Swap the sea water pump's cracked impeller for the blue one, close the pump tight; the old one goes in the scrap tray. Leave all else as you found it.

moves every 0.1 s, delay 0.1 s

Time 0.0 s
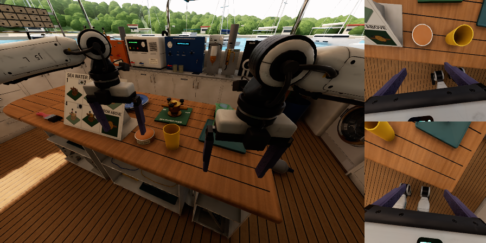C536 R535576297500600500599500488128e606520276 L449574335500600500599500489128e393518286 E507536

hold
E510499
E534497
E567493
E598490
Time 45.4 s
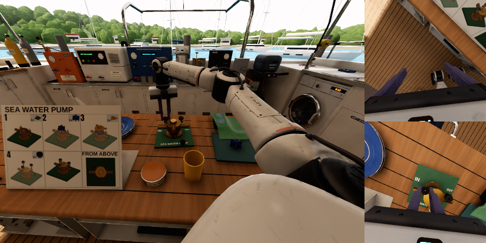C533 R478588391500600500596500529025e536529344 L385575249500600500569500573128e390520175 E454533

R500500500500504500500e499497500
R501500500500523500500e499495500
R501500500500544500500
R500500500500553500500
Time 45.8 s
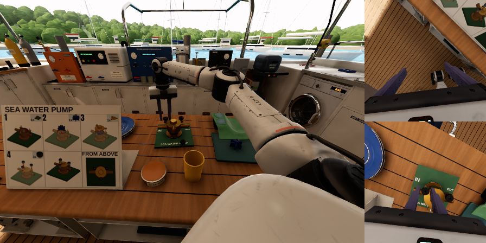C533 R478588391500600500600500506034e536528343 L385575249500600500569500573128e390520175 E454533

R500500500500555500500
R500500500500555500500
R500500500500555500500
R500500500500555500500
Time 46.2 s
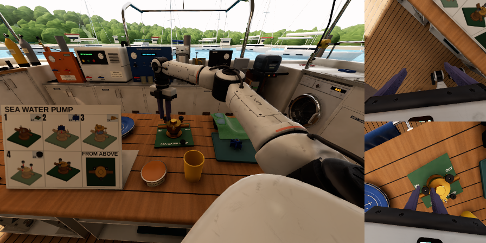C533 R478588391500600500579500438034e536528343 L385575249500600500569500573128e390520175 E454533

R501500500500554500500
R501500500500554500500
R500500500500555501500
R500500500500555501500e501495500
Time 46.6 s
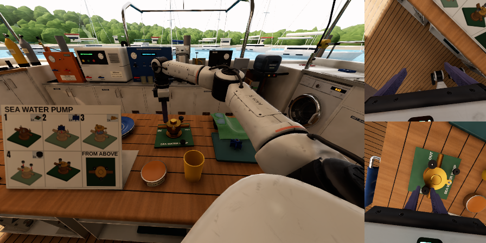C533 R478588391500600500507500400034e535528343 L385575249500600500569500573128e390520175 E454533

R500500500500555500500
R499500500500555500500
R500500500500555500500
R501500500500555500500
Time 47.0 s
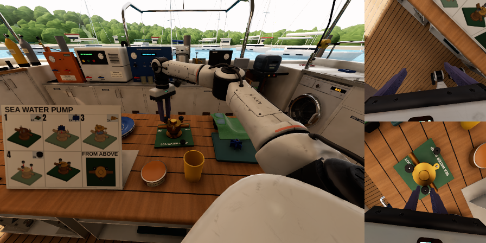C533 R478588391500600500430500428034e536526343 L385575249500600500569500573128e390520175 E454533

R500500500500554500500
R500500500500554500500
R500500500500555500500
R500500500500555500500
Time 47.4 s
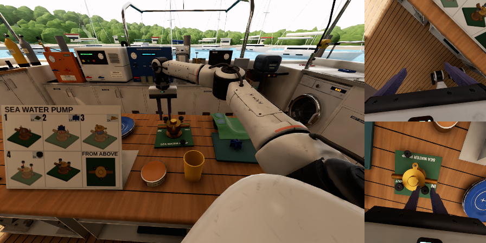C533 R478588391500600500400500503034e536526343 L385575249500600500569500573128e390520175 E454533

R500500500500555500500e499495499
R500500500500555500500
R500500500500551500500
R500500500500531500500
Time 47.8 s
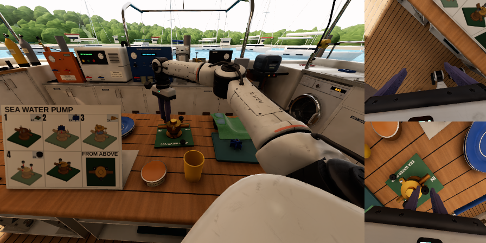C533 R478588391500600500443500582034e536524343 L385575249500600500569500573128e390520175 E454533

R500500500500510500500
hold
R500500500500500500466
hold
hold
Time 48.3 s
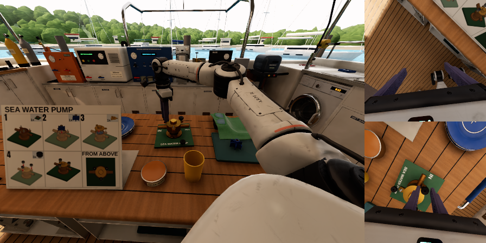C533 R478588391500600500459500591034e536524343 L385575249500600500569500573128e390520175 E454533

hold
hold
hold
R500500501500496500500
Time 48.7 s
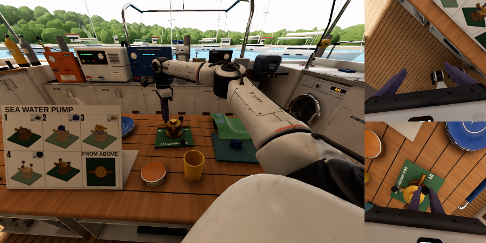C533 R478588391500600500459500591025e536524343 L385575249500600500569500573128e390520175 E454533

R500500501500477500500
R500500501500456500500
R500500501500447500500
R500500501500445500500
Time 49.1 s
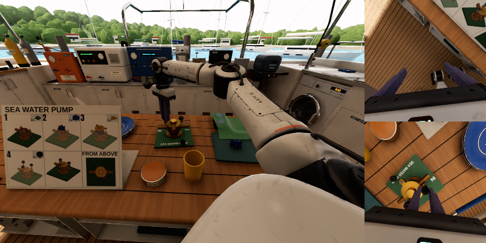C533 R478588391500600500424500565025e536525343 L385575249500600500569500573128e390520175 E454533

R500500501500444500500
R499500501500444500500
R499500501500445500500
R499500501500445500500
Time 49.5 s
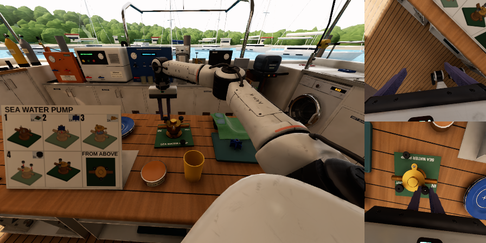C533 R478588391500600500401500487025e536526343 L385575249500600500569500573128e390520175 E454533

R499500501500445500500
R499500501500444500500e499498499
R499500501500444500500
R499500501500444501500
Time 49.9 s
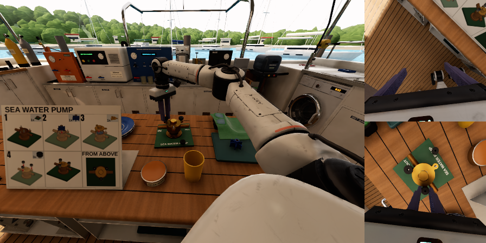C532 R478588391500600500452500412025e535527343 L385575249500600500569500573128e390520175 E454533

R499500501500445501500
R499500501500445501500
R499500500500444501500
R499500500500444501500
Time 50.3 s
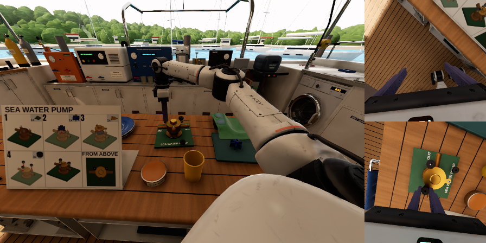C533 R478588391500600500522500403025e536527343 L385575249500600500569500573128e390520175 E454533

R499500500500445500500
R499500500500445500500
R499500500500445500500
R499500500500445500500
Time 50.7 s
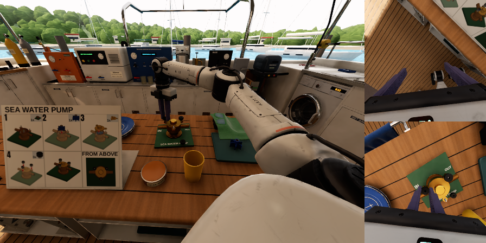C533 R478588391500600500592500461025e536528344 L385575249500600500569500573128e390520175 E454533

R499500500500445500500
R499500500500449500510e498498500
R499500500500468500509
hold
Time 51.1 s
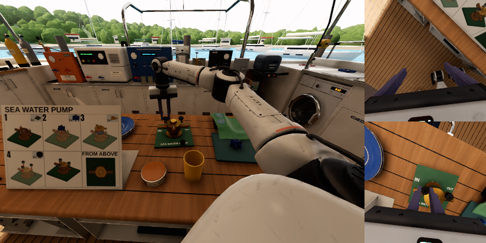C533 R478588391500600500597500526025e536528344 L385575249500600500569500573128e390520175 E454533

hold
hold
hold
R501500500500500500500
hold
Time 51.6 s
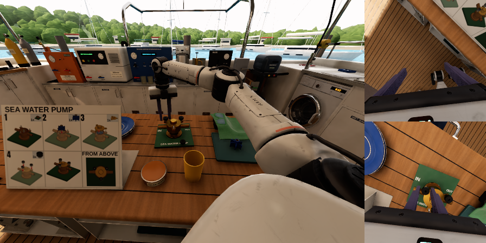C533 R478588391500600500595500530034e536528343 L385575249500600500569500573128e390520175 E454533

hold
hold
hold
R500500500500523500500
R500500500500546500500
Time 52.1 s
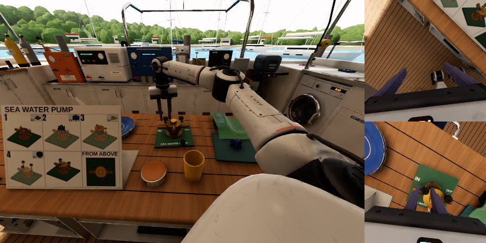C533 R478588391500600500597500526034e536528344 L385575249500600500569500573128e390520175 E454533

R500500500500554500500
R500500500500555500500
R500500500500555500500
R500500500500555500500
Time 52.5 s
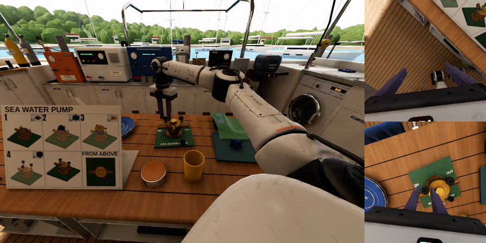C533 R478588391500600500585500447034e536528343 L385575249500600500569500573128e390520175 E454533

R500500500500555500500
R500500500500555501500e501496500
R500500500500555501500
R500500500500554500500
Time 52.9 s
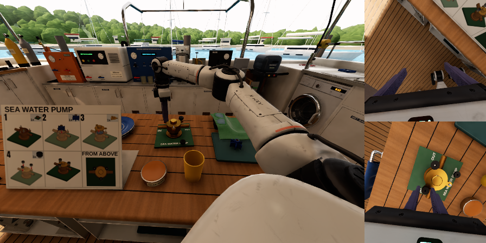C533 R478588391500600500506500400034e536527343 L385575249500600500569500573128e390520175 E454533

R500500500500554500500
R500500500500555500500
R500500500500555500500
R500500500500555500500
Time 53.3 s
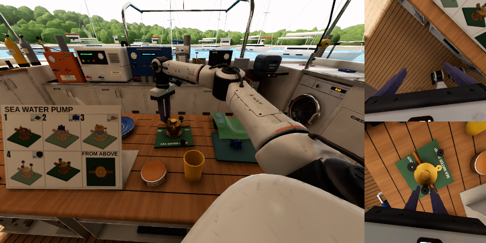C533 R478588391500600500431500428034e536527343 L385575249500600500569500573128e390520175 E454533

R500500500500555500500
R500500500500555500500e500495499
R500500500500554500500
R500500500500554500500
